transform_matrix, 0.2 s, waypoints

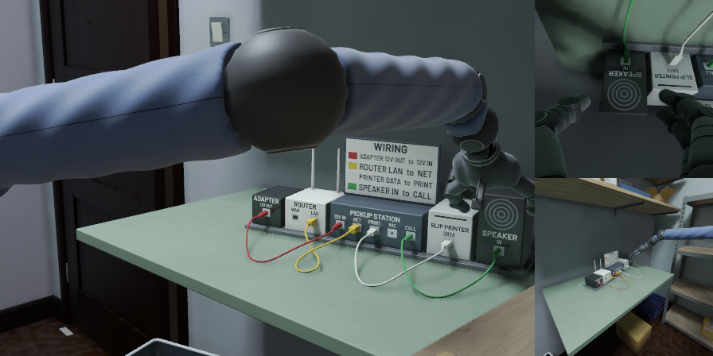R 1003 -511 148, 72 28 -64, -36 93 0, 99, tips 0 -61 176, 15 60 178, -15 61 178. Base. Camera -68 -1240 474, 58 78 -22, 80 -60 0
matrix: -0.594 -0.363 0.718 1.003 -0.229 0.932 0.281 -0.511 -0.771 0.002 -0.637 0.148; gripper: 0.099; thumb: 0.000 -0.061 0.176; index: 0.015 0.060 0.178; middle: -0.015 0.061 0.178
base: 0.000 0.000 0.000

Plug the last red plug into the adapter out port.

matrix: -0.594 -0.363 0.718 1.024 -0.231 0.932 0.280 -0.502 -0.771 0.001 -0.637 0.145; gripper: 0.097; thumb: 0.000 -0.060 0.176; index: 0.015 0.059 0.178; middle: -0.015 0.060 0.178
